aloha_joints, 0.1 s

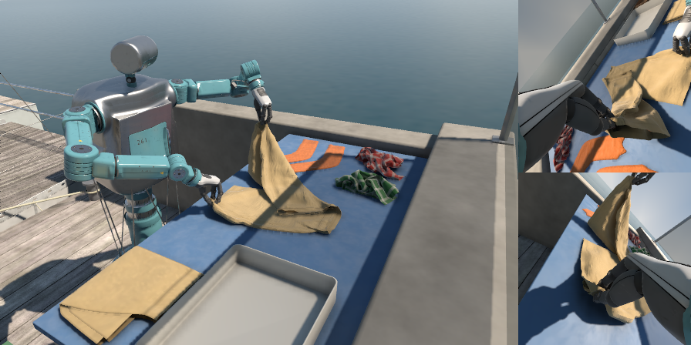R joints 96 38 -101 96 99 -35 -21, 536 -67 49, 3 10 -99, 33 94 10, 0, tips 14 34 126, 22 49 125, 3 49 126. L joints 87 64 -51 112 79 -83 23, 525 290 243, 0 0 -100, -93 36 0, 0, tips 14 -37 125, 21 -47 125, 3 -47 125. Torso joints 231. Base. Camera 1337 -916 752, -51 73 -46, 83 56 -3
[1.524, 1.115, -0.885, 1.950, 1.376, -1.452, 0.402, 0.00, 0.014, -0.037, 0.125, 0.021, -0.047, 0.125, 0.003, -0.047, 0.125, 1.673, 0.665, -1.755, 1.667, 1.723, -0.613, -0.360, 0.00, 0.014, 0.034, 0.126, 0.022, 0.049, 0.125, 0.003, 0.049, 0.126, 0.231, 0.000, 0.000, 0.000]

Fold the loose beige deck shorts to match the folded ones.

[1.525, 1.114, -0.885, 1.950, 1.376, -1.453, 0.402, 0.00, 0.020, -0.073, 0.106, 0.018, -0.024, 0.112, 0.005, -0.036, 0.118, 1.638, 0.690, -1.730, 1.644, 1.846, -0.658, -0.579, 0.00, 0.020, 0.076, 0.105, 0.017, 0.024, 0.111, 0.005, 0.035, 0.118, 0.231, 0.000, 0.000, 0.000]
